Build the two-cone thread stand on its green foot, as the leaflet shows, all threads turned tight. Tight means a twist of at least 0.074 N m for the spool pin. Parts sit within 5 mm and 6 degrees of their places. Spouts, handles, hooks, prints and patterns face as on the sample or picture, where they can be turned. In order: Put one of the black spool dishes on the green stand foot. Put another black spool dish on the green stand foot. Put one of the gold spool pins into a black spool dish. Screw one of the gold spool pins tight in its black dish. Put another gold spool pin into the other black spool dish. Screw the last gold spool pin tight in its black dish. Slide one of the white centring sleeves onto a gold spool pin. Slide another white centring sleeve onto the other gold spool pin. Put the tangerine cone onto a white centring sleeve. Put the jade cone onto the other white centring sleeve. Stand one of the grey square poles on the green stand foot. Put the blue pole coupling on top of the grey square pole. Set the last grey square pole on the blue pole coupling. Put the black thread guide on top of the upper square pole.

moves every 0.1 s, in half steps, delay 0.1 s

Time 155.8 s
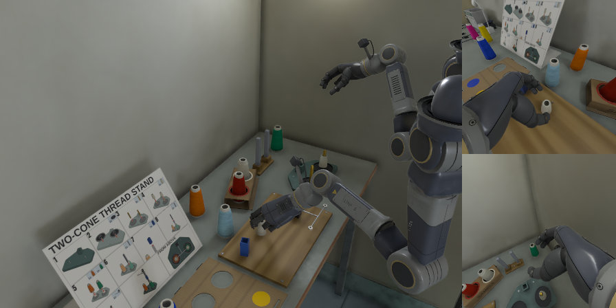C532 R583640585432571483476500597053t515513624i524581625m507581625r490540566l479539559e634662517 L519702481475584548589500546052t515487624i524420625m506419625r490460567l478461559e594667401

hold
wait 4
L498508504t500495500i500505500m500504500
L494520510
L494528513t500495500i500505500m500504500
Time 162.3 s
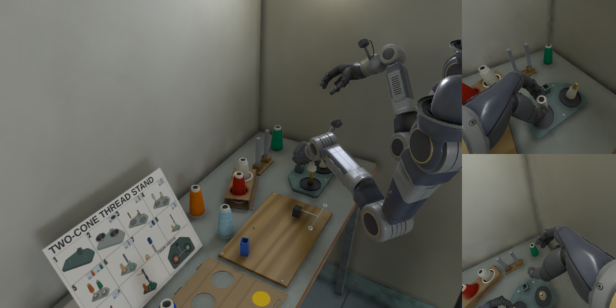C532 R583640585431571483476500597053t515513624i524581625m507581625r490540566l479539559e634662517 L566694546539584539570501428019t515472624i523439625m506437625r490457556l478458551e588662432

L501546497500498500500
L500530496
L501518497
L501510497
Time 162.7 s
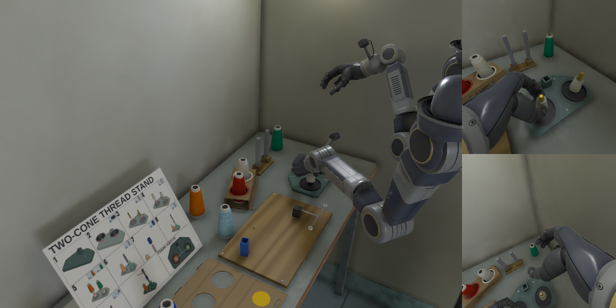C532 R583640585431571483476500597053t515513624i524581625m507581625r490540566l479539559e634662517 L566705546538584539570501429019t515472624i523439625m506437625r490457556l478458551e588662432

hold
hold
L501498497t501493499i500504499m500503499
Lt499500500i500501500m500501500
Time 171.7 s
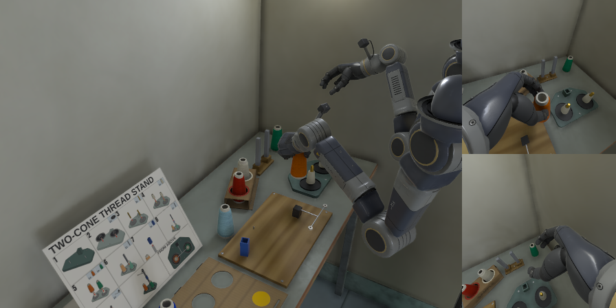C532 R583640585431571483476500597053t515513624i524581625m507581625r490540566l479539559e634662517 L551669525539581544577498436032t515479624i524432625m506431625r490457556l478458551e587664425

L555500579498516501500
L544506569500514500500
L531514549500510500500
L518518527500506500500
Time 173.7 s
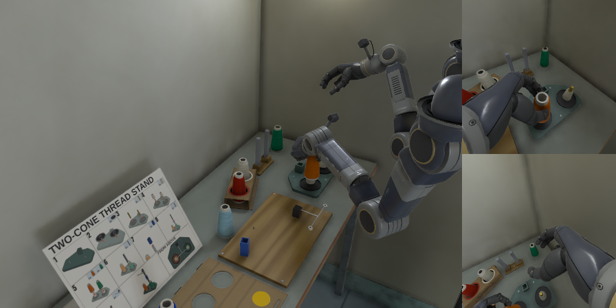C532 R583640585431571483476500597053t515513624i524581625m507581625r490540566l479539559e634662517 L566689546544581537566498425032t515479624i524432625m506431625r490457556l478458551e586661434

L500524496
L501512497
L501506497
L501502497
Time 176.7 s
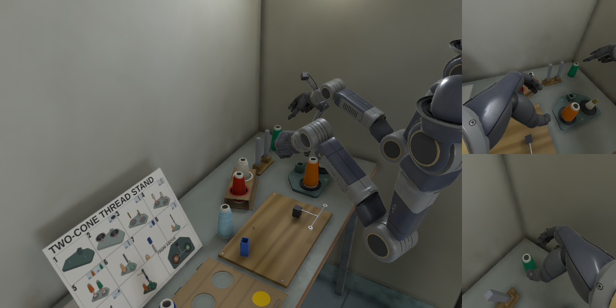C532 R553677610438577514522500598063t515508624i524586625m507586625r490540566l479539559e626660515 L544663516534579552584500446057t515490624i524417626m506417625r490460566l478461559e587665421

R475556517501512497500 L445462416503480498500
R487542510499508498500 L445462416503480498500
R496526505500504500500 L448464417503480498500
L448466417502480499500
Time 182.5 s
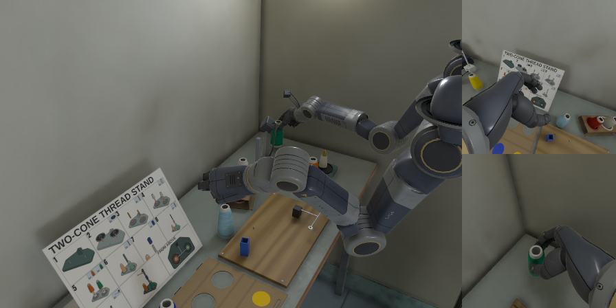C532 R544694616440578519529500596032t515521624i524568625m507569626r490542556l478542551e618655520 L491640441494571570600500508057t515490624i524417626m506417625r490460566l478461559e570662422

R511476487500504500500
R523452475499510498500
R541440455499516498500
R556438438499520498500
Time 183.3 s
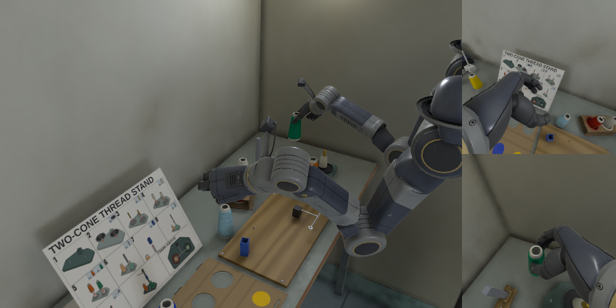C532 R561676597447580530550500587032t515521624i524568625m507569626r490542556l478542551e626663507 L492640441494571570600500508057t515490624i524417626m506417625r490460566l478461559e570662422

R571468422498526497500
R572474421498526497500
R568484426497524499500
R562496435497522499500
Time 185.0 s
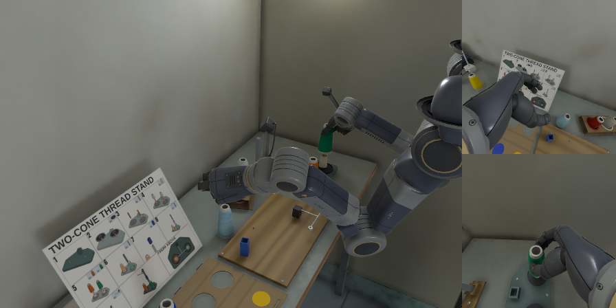C532 R584677572460581542573501568032t515521624i524568625m507569626r490542556l478542551e645667493 L491640441494571570600500508057t515490624i524417626m506417625r490460566l478461559e570662422

R503554498
R502558499
R502556499
R502540499
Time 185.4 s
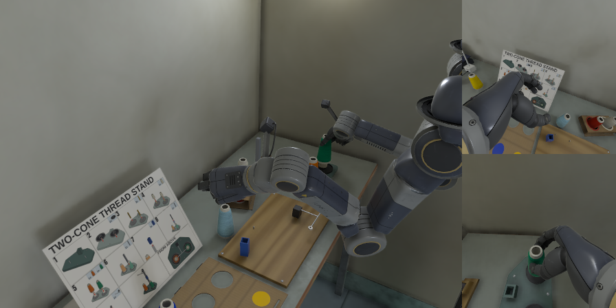C532 R584689572460581542573501568032t515521624i524568625m507569626r490542556l478542551e649668492 L491640441494571570600500508057t515490624i524417626m506417625r490460566l478461559e570662422

R502524499
R502512499
R502506499
hold
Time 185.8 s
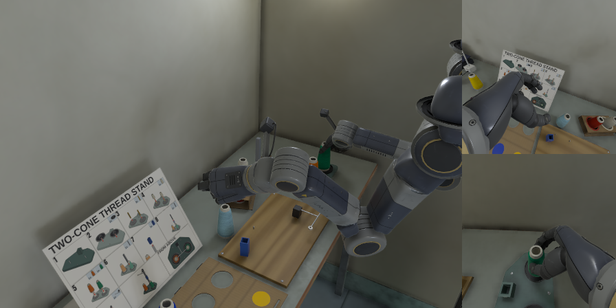C532 R584696572460581542573501568032t515521624i524568625m507569626r490542556l478542551e650667491 L491640441494571570600500508057t515490624i524417626m506417625r490460566l478461559e570662422

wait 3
R503502501
hold
hold
Rt500513498i499494499m499493498r500501500
R502500499t500505499i500498499m500497499r500501500
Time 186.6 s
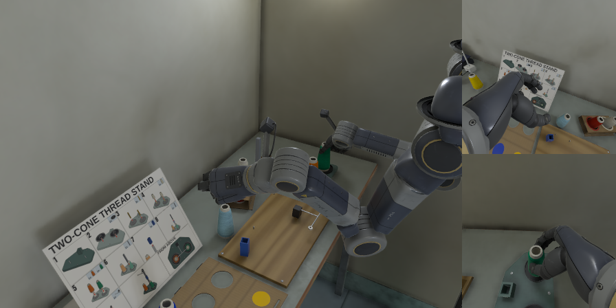C532 R584696572460581542573501569032t515521624i524568625m507569625r490542556l478542551e651667491 L491640441494571571600500508057t515490624i524417626m506417625r490460566l478461559e570662422

Rt500499500i500501500m500501500r500499500
Rt500498500i500502500m500502500r500499500
Rt500497500i500504500m500504500
R502494499t500497500i500505500m500504500
R502472499t500491500i500512500m500511500r500499504l500498503
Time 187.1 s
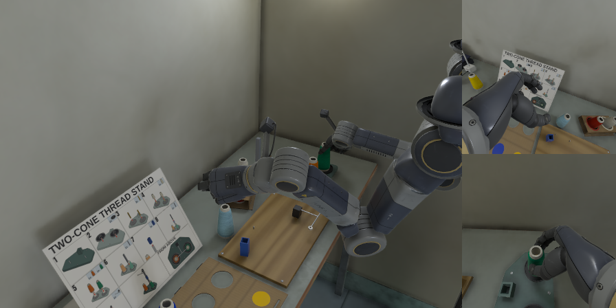C532 R584696572460581542573501568038t515518625i524570625m506572626r490542556l478542551e651667491 L491640441494571570600500508057t515490624i524417626m506417625r490460566l478461559e570662422

R502448499t500493500r500499503l500499503
R503438501t500496500r500499507l501498505
R501440502l501499503
R500464500l500500502
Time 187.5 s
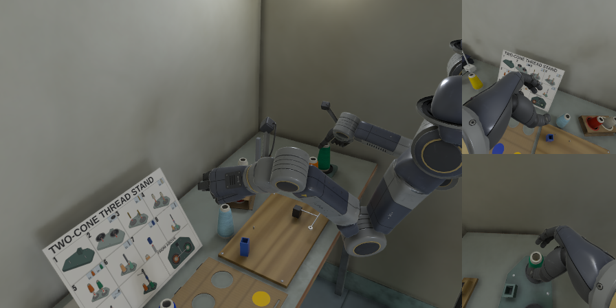C532 R584687572460581542573501568056t515511625i524582625m507582626r490541560l478540554e649668492 L491640441494571570600500508057t515490624i524417626m506417625r490460566l478461559e570662422

R502488499r500500502l500500502
Rr500500502
Rl500500502
Ri500501500r500500501
Rt500498500i499504501m499495498
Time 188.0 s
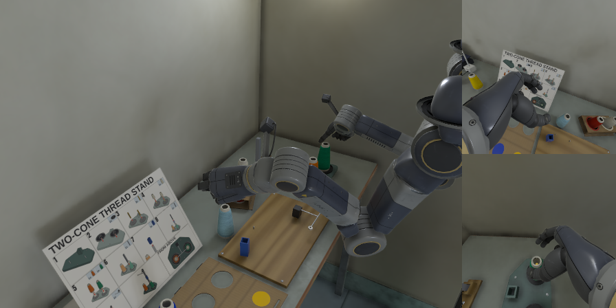C532 R584683572460581542573501568057t515511625i524582625m507583626r490540565l478540558e647668492 L491640441494571570600500508057t515490624i524417626m506417625r490460566l478461559e570662422

Rt500491501i497511502m498481489
Rt500483500i494518500m499468472l501499501
Rt500481498i494517497m501469461
Rt500487498i495510497m502483464
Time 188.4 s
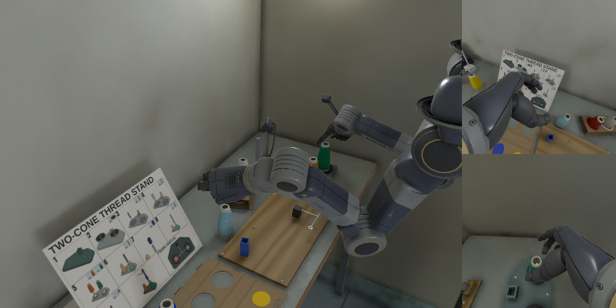C532 R584683572460581542573501568064t515498625i519599626m504554604r490540566l478539559e647668492 L491640441494571570600500508057t515490624i524417626m506417625r490460566l478461559e570662422

Rm501494479
hold
Rt500499500i499503499m500500497
R500496500t500507501i499497500
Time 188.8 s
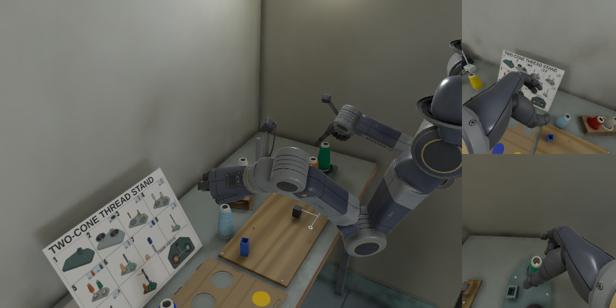C532 R584683572460581542573501568070t515488623i516603625m506543576r490540566l479539559e647668492 L491640441494571570600500508057t515490624i524417626m506417625r490460566l478461559e570662422

R489482502498498501500t500511501i499488501m500500499
R474466508497496499500t500514501i500487501
R451462515498494497500i500488500
R429466520497490495500i500489500
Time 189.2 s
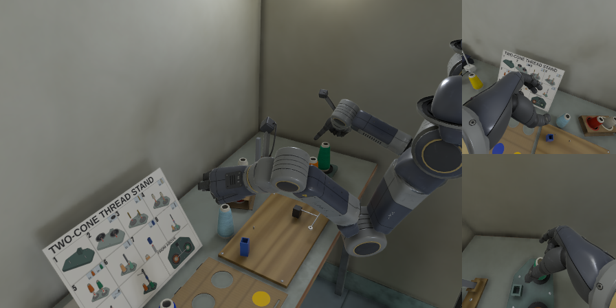C532 R580678573459582540572501570051t515501626i515591626m506544574r490540566l479539559e644667494 L491640441494571570600500508057t515490624i524417626m506417625r490460566l478461559e570662422

R416474523497488495500t500504499i500489500
R413480525497488495500t500510500i500490500
R413486525495488496500t500511500i500495500
R414490524495488496500t500509500i500497500
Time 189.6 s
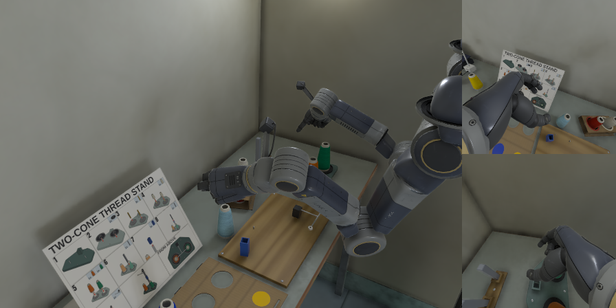C532 R558673579460585533564500576034t515512625i515577626m506544574r490540566l479539559e623662503 L491640441494571570600500508057t515490624i524417626m506417625r490460566l478461559e570662422

R414496524497488495500t500499500i500497500
R414500524497488495500t500503500i501491499m500500498r500500499l500500499
R422510522497490495500i500499500m501500500r500500501l500500501
R433518520498490497500t500504500i500502500m500500501l500500501
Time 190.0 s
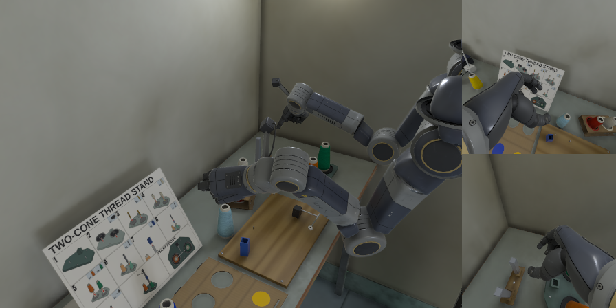C532 R542673584461588528559500581028t515515625i516571625m506544573r490540565l479539559e612656508 L491640441494571570600500508057t515490624i524417626m506417625r490460566l478461559e570662422

R455522514499492498500t500503499m500500501
R478522506t500502500
R494514501r500500499
hold
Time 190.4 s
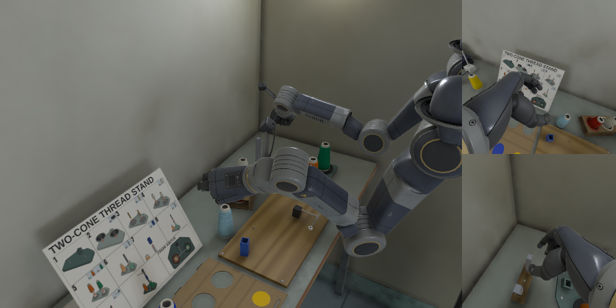C532 R533678587461589526555500583026t515518624i515575625m506544574r490540567l479539560e605650512 L491640441494571570600500508057t515490624i524417626m506417625r490460566l478461559e570662422

R502500499
hold
Rt500504500i500497500
R499506503500498500500t500506500i500495500
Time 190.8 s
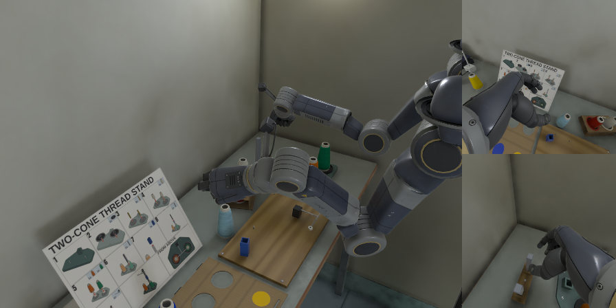C532 R533678587461588526555500583026t515519625i515575625m506544574r490540566l479539560e605650512 L491640441494571570600500508057t515490624i524417626m506417625r490460566l478461559e570662422

R494516506500496500500
R491526508500494500500t500505500i500495500
R489530509500494500500t500505500i500495500
R492532507500496500500t500505500i500495500
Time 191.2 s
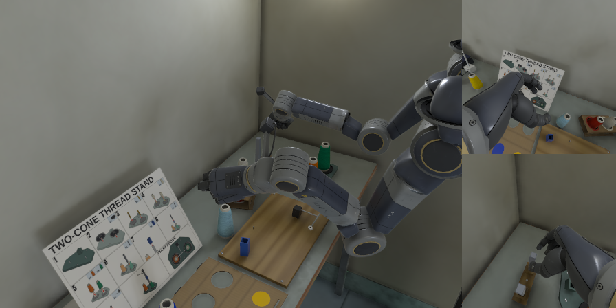C532 R531683588461589525552500585016t515525625i515569625m506543574r490540566l479539560e605650513 L491640441494571570600500508057t515490624i524417626m506417625r490460566l478461559e570662422

R498530504t500505500i500495500
R501524502t500505500i500495500
R502516499t499505500i500495500
R502508499t499506500i500495500
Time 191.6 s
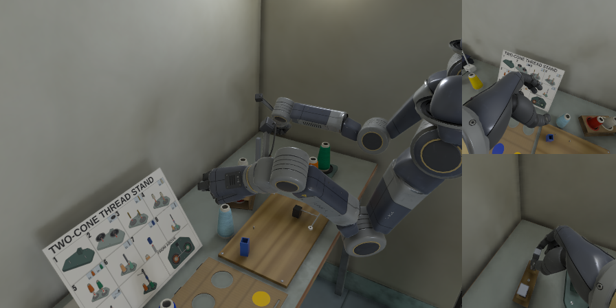C532 R530689589460589524551500586007t516531625i516563626m506543574r490540566l479539560e605650514 L491640441494571570600500508057t515490624i524417626m506417625r490460566l478461559e570662422

Rt500506500i501495500
Rt500505498i500495498
Rt501515494i502485494m500500498r500500498l500500498
Rt502525489i504476489m500500497r500500497l501500497
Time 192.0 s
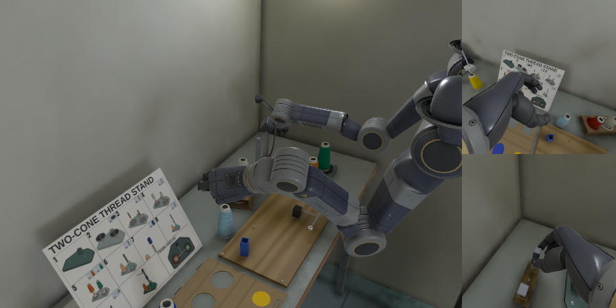C532 R530690589460589524551499586003t515534625i515560626m506544574r490540566l479539560e605650514 L491640441494571570600500508057t515490624i524417626m506417625r490460566l478461559e570662422

Rt503528488i505473488m500500497r500500497
Rm500500497r500500497l501501497
Rm500500497r500500497
R502488499t505526488m500500497r500500497l500500498
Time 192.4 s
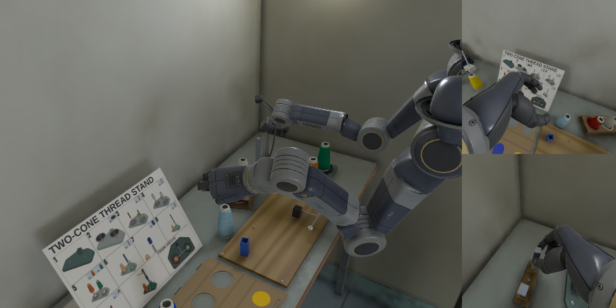C532 R530690589460589524551500586001t514536624i517559625m507544570r490540562l479540556e605650514 L491640441494571570600500508057t515490624i524417626m506417625r490460566l478461559e570662422

R502476499i504473487m500500497r500500497l500500498
R502464499
R503456498t505526489m500500497r500501497l500501498
R503452498
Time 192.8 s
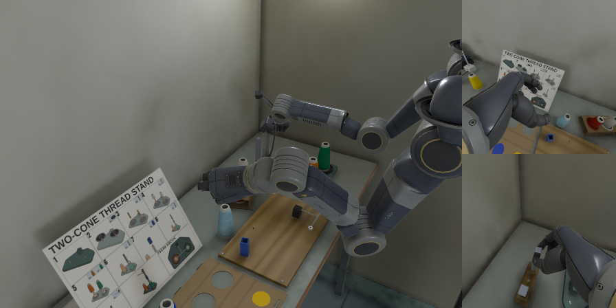C532 R530684589460589524551499586001t514536624i517560625m507544567r490540559l479540554e604649513 L491640441494571570600500508057t515490624i524417626m506417625r490460566l478461559e570662422

R502454499m500500497l500501498
R502464499m500501498r499501499
R502474499
R503484501
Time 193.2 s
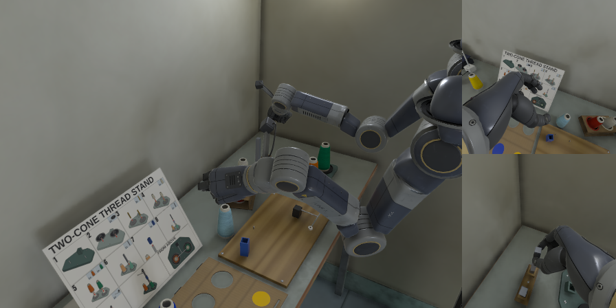C532 R530676589460589524551500586001t514536624i517560625m507544563r490541557l478541551e603648514 L491640441494571570600500508057t515490624i524417626m506417625r490460566l478461559e570662422

Rt506526489r500502499l500501499
hold
hold
R516484488
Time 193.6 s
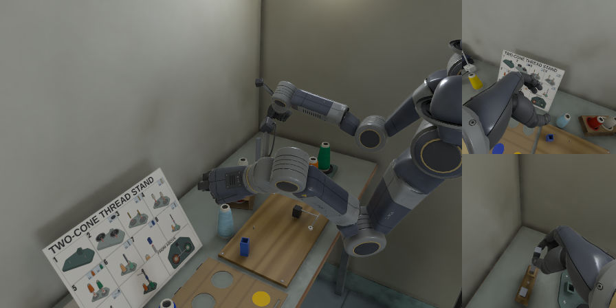C532 R530675589460589524551500586001t515536624i517559625m507545563r490543556l478542551e603648514 L491640441494571570600500508057t515490624i524417626m506417625r490460566l478461559e570662422

R533472477500502500500
R553476465502506499500
R571486455503508501500e547538478
R577498449502508499500
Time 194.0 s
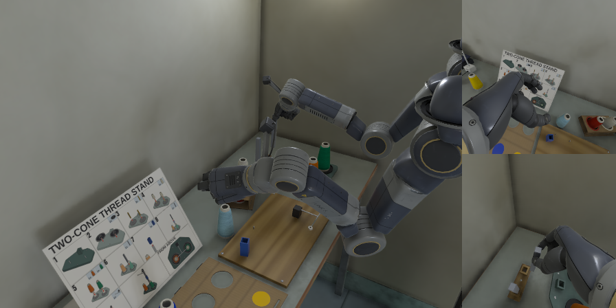C532 R538670583461588526554499584001t515536624i517559625m507545563r490543556l478542551e607652511 L491640441494571570600500508057t515490624i524417626m506417625r490460566l478461559e570662422

R577506449500508500500
R574514448500508500500
R570522453502508499500
R553528465502506499500
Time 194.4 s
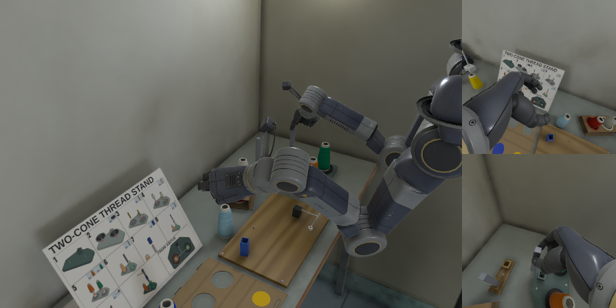C532 R554672572462588529559498581001t515536624i517559625m507545563r490543556l478542551e620661504 L491640441494571570600500508057t515490624i524417626m506417625r490460566l478461559e570662422

R534528478
R517518490
hold
hold
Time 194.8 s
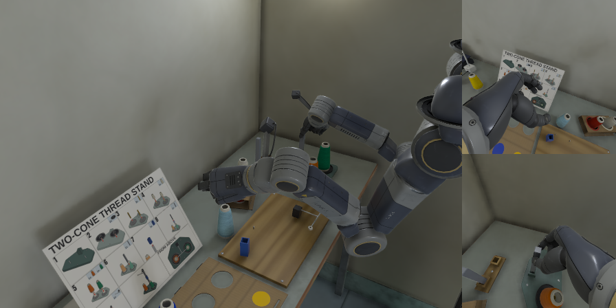C532 R560677568463588530560498580001t515536624i517559625m507545563r490543556l478542551e628664500 L491640441494571570600500508057t515490624i524417626m506417625r490460566l478461559e570662422

hold
R502504499
R501512497499500498500
R501516497501500497500
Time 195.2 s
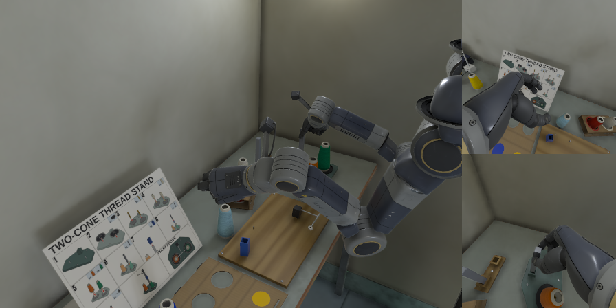C532 R560678568464588530560498580001t515536624i517559625m507545563r490543556l478542551e628664500 L491640441494571570600500508057t515490624i524417626m506417625r490460566l478461559e570662422

R502518499t506526489m500500499
R502518499
R502516499
R502512499
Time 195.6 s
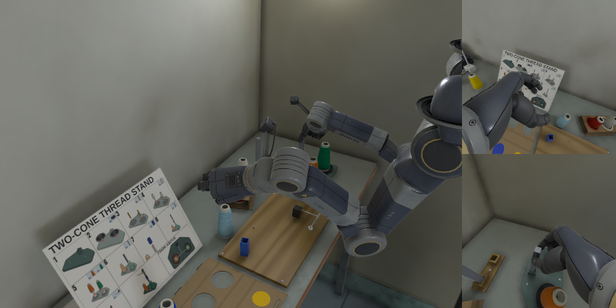C532 R560682568465588530560497580001t516536624i517559625m507545562r490543556l478542551e629665500 L491640441494571570600500508057t515490624i524417626m506417625r490460566l478461559e570662422

R503510498
hold
R503510501
hold
hold
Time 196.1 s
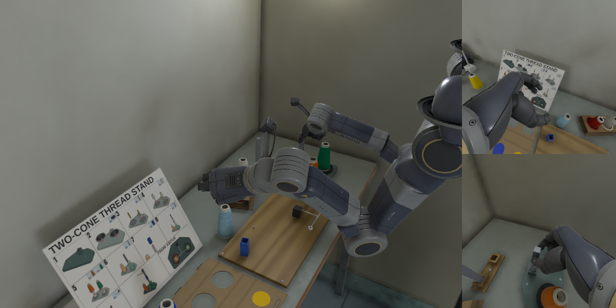C532 R560683568464588531560496580001t517536624i517559625m507545562r490543556l478542551e630665499 L491640441494571571600500508057t515490624i524417626m506417625r490460566l478461559e570662422

R503522501t505531485i505469484
R502534499t506538480i507463478
R505544497t504539478i507462477
R506550499
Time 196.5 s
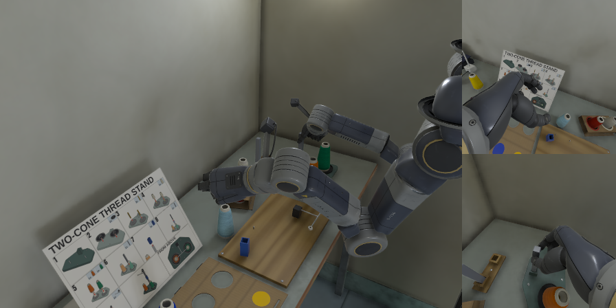C532 R559683568463587532560496580001t517536624i517559625m507545562r490543556l478542551e630665499 L492640441494571571600501508057t515490624i524417626m506417625r490460566l478461559e570662422

R507548500
hold
hold
hold
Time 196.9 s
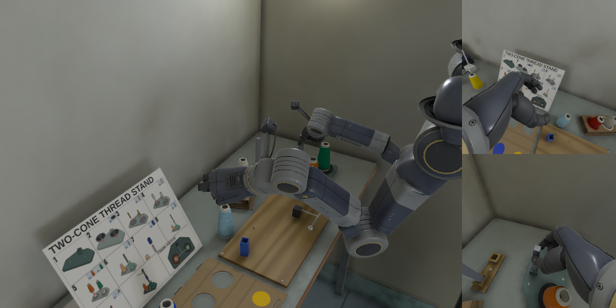C532 R559685568463587532560496580000t517538623i517560625m507545562r490543556l478542551e631665499 L492640441494571571600500508057t515490624i524417626m506417625r490460566l478461559e570662422

R506546499
R506556499
R507552500
hold
